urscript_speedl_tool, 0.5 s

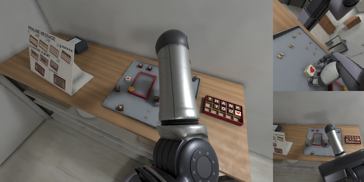R 170 579 404, -2 100 -3, -62 -4 -78, 28, tips 12 11 104, 13 67 105, 5 37 62, -8 34 55. Base. Head -46 52. Camera 1426, 0 78 62, 100 0 0

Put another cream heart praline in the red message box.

speedl(in_tool([0.000, 0.001, 0.001, 0.00, 0.01, -0.01]), a=5)
rq_move(164)
set_thumb([0.000, 0.000, 0.000])
set_index([0.000, 0.000, 0.000])
set_middle([0.000, 0.000, 0.000])
set_ring([0.000, 0.000, 0.000])
set_base([0.000, 0.000, 0.000])
set_head([0.00, 0.00])
